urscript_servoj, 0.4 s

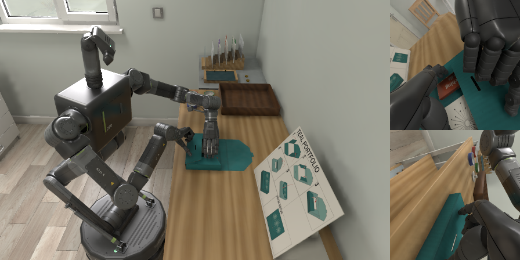R joints 49 4 -63 111 38 -71 -41, 379 169 45, 56 21 -80, -34 94 1, 74, tips 12 -13 122, 14 107 123, 6 44 75, -10 40 66, -21 39 60. L joints 42 49 -32 107 82 -77 -33, 453 206 32, 0 -1 -100, -34 94 -1, 96, tips 15 36 106, 21 -130 107, 4 -130 108, -12 -131 104, -30 -124 85. Torso joints 229. Base. Camera 771 -752 907, -30 74 -61, 93 38 1
servoj([0.8474, 0.0767, -1.0992, 1.9419, 0.6635, -1.2356, -0.7071]) # right
rq_move(59) # right
set_thumb([0.012, -0.013, 0.122]) # right
set_index([0.014, 0.107, 0.123]) # right
set_middle([0.006, 0.044, 0.075]) # right
set_ring([-0.010, 0.040, 0.066]) # right
set_little([-0.021, 0.039, 0.060]) # right
servoj([0.7384, 0.8594, -0.5567, 1.8691, 1.4332, -1.3522, -0.5741]) # left
rq_move(0) # left
set_thumb([0.015, 0.036, 0.106]) # left
set_index([0.021, -0.130, 0.107]) # left
set_middle([0.004, -0.130, 0.108]) # left
set_ring([-0.012, -0.131, 0.104]) # left
set_little([-0.030, -0.124, 0.085]) # left
set_torso([0.229])
set_base([0.000, 0.000, 0.0000])

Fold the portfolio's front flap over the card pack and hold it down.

servoj([0.8431, 0.0793, -1.1010, 1.9428, 0.6628, -1.2340, -0.7060]) # right
rq_move(71) # right
set_thumb([0.019, -0.010, 0.123]) # right
set_index([0.016, 0.104, 0.124]) # right
servoj([0.7901, 0.8640, -0.5433, 1.8858, 1.4616, -1.3995, -0.5352]) # left
set_thumb([0.015, 0.036, 0.107]) # left
set_index([0.021, -0.129, 0.108]) # left
set_little([-0.030, -0.125, 0.083]) # left
